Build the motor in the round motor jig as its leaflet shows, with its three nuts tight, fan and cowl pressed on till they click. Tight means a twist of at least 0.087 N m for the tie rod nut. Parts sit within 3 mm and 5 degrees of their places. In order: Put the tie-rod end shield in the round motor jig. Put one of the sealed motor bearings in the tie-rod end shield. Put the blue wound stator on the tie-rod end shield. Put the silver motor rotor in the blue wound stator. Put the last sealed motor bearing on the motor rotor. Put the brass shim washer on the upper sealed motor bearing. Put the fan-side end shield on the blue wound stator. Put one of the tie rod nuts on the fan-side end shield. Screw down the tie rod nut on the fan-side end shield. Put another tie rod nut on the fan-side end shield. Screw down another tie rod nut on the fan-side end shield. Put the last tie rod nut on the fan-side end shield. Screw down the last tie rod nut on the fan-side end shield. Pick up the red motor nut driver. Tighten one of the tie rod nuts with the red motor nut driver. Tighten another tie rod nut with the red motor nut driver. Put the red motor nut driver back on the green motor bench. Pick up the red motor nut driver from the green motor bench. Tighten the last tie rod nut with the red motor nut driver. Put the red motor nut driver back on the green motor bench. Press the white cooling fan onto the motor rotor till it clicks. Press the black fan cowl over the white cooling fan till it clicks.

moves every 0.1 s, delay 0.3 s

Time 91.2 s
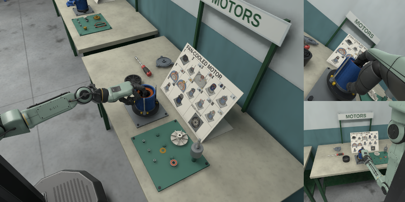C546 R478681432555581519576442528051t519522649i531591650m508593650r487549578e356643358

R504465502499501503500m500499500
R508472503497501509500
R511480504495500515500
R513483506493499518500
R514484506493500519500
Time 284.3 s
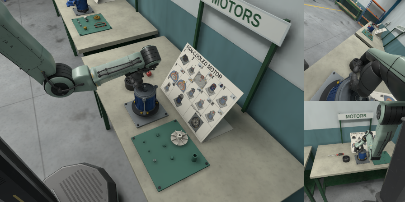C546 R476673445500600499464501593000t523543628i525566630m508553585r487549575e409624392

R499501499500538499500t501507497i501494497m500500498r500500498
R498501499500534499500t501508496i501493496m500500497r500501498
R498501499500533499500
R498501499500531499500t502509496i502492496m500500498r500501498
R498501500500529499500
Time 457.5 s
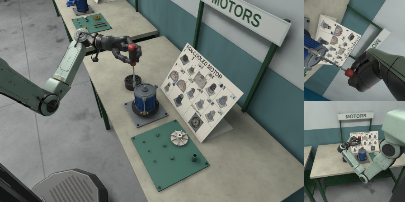C546 R476634444557510419582498557020t520536648i531573650m508577649r486552568e383659403

R501500501500509500500
R501500501499511501500t501537485
R501500500500510501500
R501500500500506501500
R501500500500503500500
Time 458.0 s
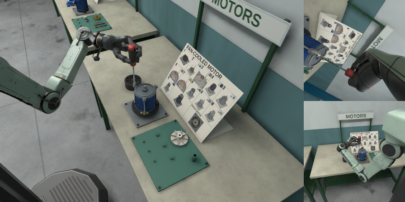C546 R476634444550510414586498550020t520536648i531573650m508577649r486552568e386657408

hold
hold
hold
hold
hold
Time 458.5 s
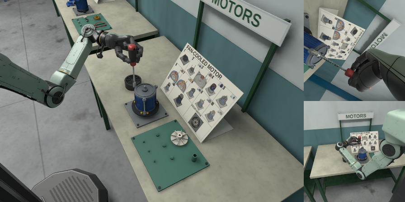C546 R476634444543510410590498543020t520536648i531573650m508576649r486552568e387655411

hold
R501500500500508501500
R502500500500514501500
R502500501499511500500
hold
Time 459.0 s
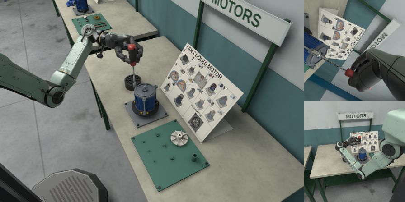C546 R476634444539511409592498539020t520536648i531573650m508576649r486552568e389654413

hold
hold
hold
R500500500
R500500500500500501500
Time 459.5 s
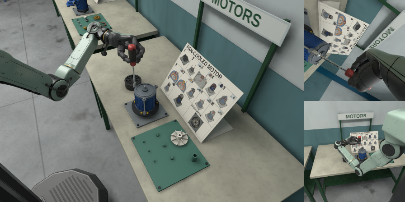C546 R476634444530510405595498530020t520536648i530573650m508576649r486552568e391651417

R499496499500498501500
R498490499500493501500
R498489498501486500500
R497494496502479500500
R497497494502474500500
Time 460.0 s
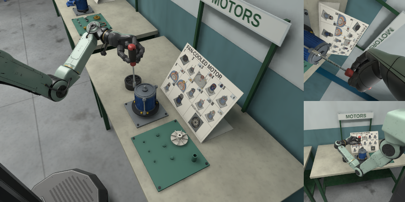C546 R476632444535510407594499535020t520536648i531572650m508576649r486552568e390652416

R497499493502472500500
R497500493502472499500
R498500494502472498500
R498500494502474498500
R498500494502477499500
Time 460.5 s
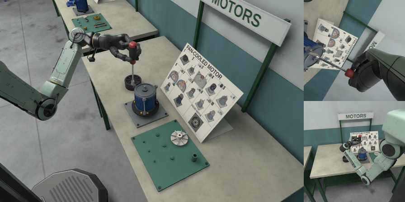C546 R476631443573514434567497574020t519536648i531572650m508577649r486552568e379663393

R499500495501479499500
R500500495501481499500
R500501496501484499500
R500501497501487499500
R500500497501488499500
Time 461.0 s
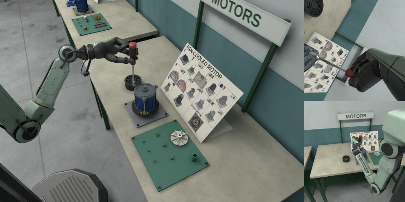C546 R476630442595514471530493595020t519536648i531572650m508577649r486552568e368666372

R500500497501488499500
R500500496501488499500
R501500497501489499500
R501501497501490500500
R500501498501490500500
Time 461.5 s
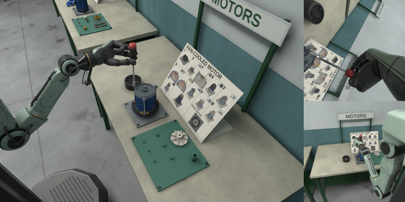C546 R476631441599512495506491599020t518536648i531572650m508577649r486552568e361666366

R500500498501489499500
R500500497501489499500t504537485
R501500497502489499500
R501500498501488499500
R501500498501488499500
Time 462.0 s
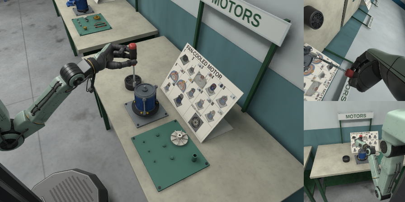C546 R476631440598511515486489598020t518536648i531572650m508577649r486552568e359665367

R501500497501488499500
R501501497501485499500
R501500496502482499500
R502500496502481498500
R503501496502477497500
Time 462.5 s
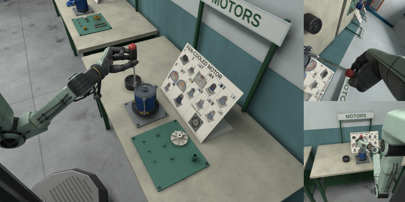C546 R476631440592508539462488592020t519536648i531572650m508577649r486552568e363666370

R504501495502473497500
R505501494502472498500
R505502495502472498500
R504502496502473497500
R503502497501477497500
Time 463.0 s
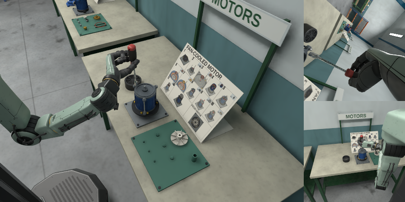C546 R476631438566501575425487565020t519536648i531572650m508577649r486552568e384664371

R502501499500486499500t505537485
hold
hold
R499500501
hold
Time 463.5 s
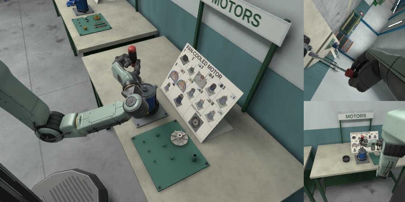C546 R477631437538496593408489537020t519536648i531572650m508577649r486552568e402659371

R501500500500500500500
R500501500502500501500
R499501499504500504500
R499501499504499505500
hold
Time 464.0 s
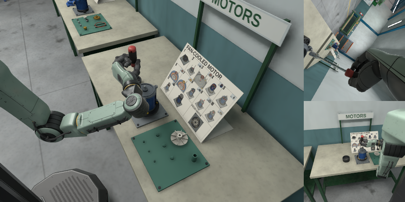C546 R476632438538495593408488537020t519536648i531572650m508577649r486552568e402659371

hold
R501500500
hold
R499499501499500500500
R499499502497500499500
